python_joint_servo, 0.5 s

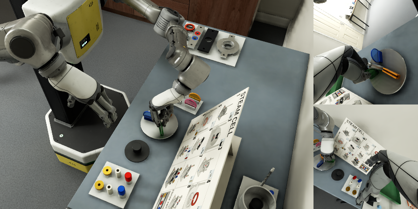R joints 44 125 -15 118 115 -69 29, 461 -475 307, 0 0 -100, 100 0 0, 104, tips 9 -10 133, 25 112 135, 7 113 135, -11 113 131. L joints 87 0 -44 59 101 -83 -81, 584 -284 54, 15 -32 -93, 84 54 -5, 0, tips 17 -42 134, 18 -59 135, 7 -48 68, -11 -46 60. Torso joints 556. Camera 795 -841 933, -23 57 -79, 92 40 1
right.servo_j([0.766, 2.180, -0.257, 2.052, 2.015, -1.212, 0.508])
right.gripper.move(0.104)
right.move_thumb(0.009, -0.010, 0.133)
right.move_index(0.025, 0.112, 0.135)
right.move_middle(0.007, 0.113, 0.135)
right.move_ring(-0.011, 0.113, 0.131)
left.servo_j([1.517, -0.004, -0.768, 1.029, 1.770, -1.453, -1.416])
left.gripper.move(0.000)
left.move_thumb(0.017, -0.042, 0.134)
left.move_index(0.018, -0.059, 0.135)
left.move_middle(0.007, -0.048, 0.068)
left.move_ring(-0.011, -0.046, 0.060)
torso.move(0.556)

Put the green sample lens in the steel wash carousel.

left.gripper.move(0.005)
left.move_thumb(0.016, -0.035, 0.134)
left.move_index(0.017, -0.065, 0.135)
left.move_middle(0.007, -0.047, 0.075)
left.move_ring(-0.011, -0.043, 0.068)
